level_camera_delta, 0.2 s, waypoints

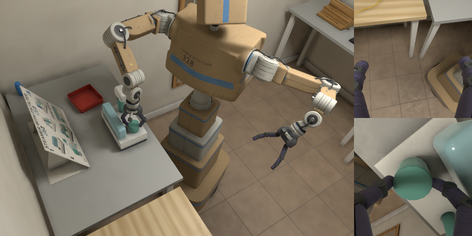R -131 1204 958, 0 100 0, -99 0 12, 50, tips 0 -34 146, 0 33 146. L 453 1050 716, -65 73 -21, -39 -9 92, 126, tips 0 75 146, 0 -74 147. Base. Camera 1320, 6 76 64, 100 -7 0

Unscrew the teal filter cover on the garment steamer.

R500500500500501500485t500506500i500492499 L500500500500500500500 B500500500
